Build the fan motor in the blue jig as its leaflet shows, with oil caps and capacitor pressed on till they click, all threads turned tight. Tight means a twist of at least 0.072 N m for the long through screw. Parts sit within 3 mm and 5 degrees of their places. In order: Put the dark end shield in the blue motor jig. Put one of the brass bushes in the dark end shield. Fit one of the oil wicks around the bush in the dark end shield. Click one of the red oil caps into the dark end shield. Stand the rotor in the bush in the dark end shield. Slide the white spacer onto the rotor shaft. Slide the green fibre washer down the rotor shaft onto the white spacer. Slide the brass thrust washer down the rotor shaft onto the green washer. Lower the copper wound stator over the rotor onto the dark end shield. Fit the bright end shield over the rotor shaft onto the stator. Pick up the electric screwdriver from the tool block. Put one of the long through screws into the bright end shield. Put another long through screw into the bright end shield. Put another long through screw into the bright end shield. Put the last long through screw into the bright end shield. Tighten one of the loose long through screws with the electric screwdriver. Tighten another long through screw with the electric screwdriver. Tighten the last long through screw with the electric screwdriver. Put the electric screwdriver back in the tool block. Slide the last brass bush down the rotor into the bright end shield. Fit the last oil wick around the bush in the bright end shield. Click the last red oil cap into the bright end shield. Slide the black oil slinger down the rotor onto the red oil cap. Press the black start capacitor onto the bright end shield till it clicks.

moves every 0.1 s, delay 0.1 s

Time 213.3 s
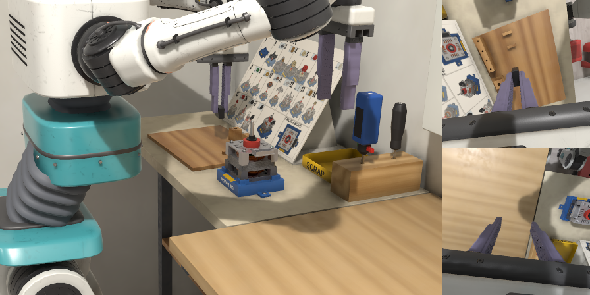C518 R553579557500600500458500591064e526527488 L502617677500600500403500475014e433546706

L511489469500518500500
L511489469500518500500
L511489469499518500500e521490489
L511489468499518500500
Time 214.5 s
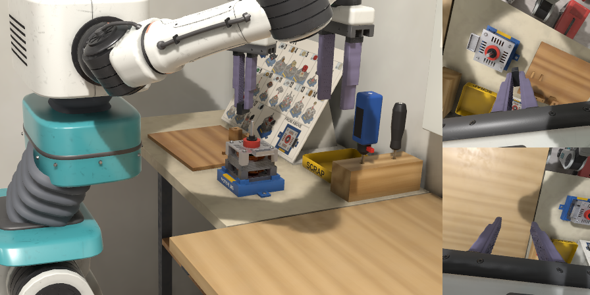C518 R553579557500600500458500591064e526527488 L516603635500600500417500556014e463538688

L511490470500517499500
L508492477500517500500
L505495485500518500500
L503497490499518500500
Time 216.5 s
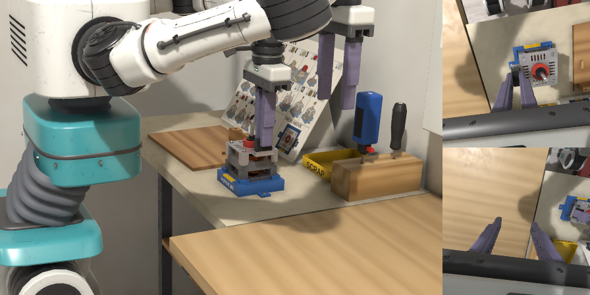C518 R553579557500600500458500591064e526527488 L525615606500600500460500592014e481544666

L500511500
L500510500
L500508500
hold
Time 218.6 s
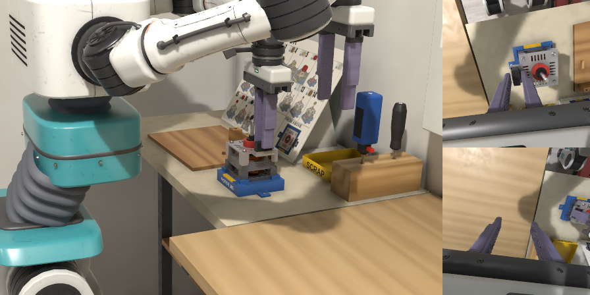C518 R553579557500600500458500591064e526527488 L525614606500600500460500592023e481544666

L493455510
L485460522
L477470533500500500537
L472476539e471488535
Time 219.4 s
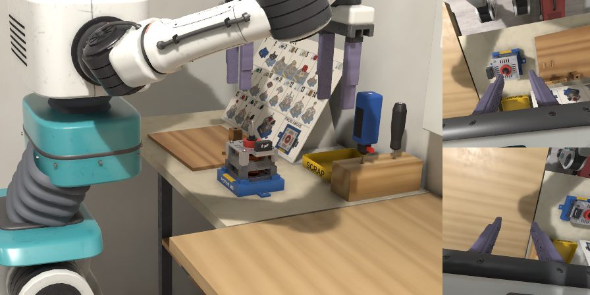C518 R553579557500600500458500591064e526527488 L511588627501600500460501592060e464532685

hold
hold
hold
hold
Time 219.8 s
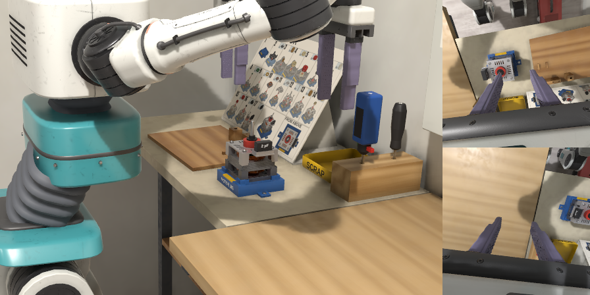C518 R553579557500600500458500591064e526527488 L509586630501600500460500592060e461531687

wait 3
L500500501
hold
L500500500
hold
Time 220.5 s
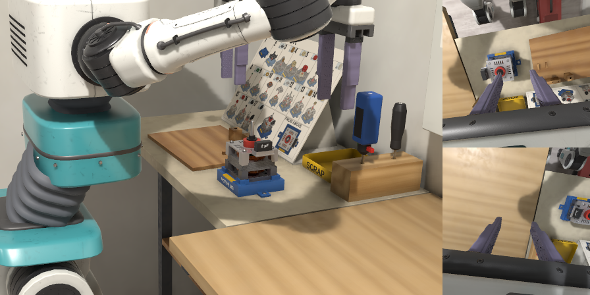C518 R553579557500600500458500591064e526527488 L509586630500600500460500592060e461531687

hold
hold
hold
hold
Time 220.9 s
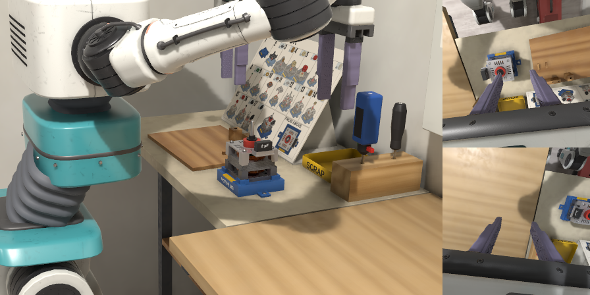C518 R553579557500600500458500591064e526527488 L509586630500600500460500592060e461531687

hold
hold
hold
hold
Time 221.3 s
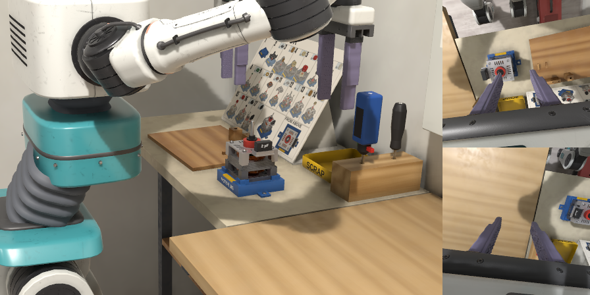C518 R553579557500600500458500591064e526527488 L509586630500600500460500592060e461531687

done
